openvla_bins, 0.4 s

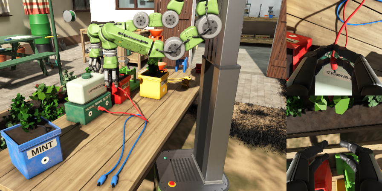R -302 -168 1490, 3 93 38, 50 -34 80, 26, tips 18 -21 147, 18 21 146, -18 21 147, -18 -22 147. L -151 -53 1120, 3 92 38, -13 38 -92, 0, tips 19 4 146, 18 -6 147, -18 -16 146, -18 12 145. Base. Camera 542, -1 -92 -38

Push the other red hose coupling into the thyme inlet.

128 121 122 128 128 128 53 128 128 128 128 128 128 128 128 128 128 128 128 163 99 173 127 161 140 0 128 128 128 128 128 128 128 128 128 128 128 128 128 128 128
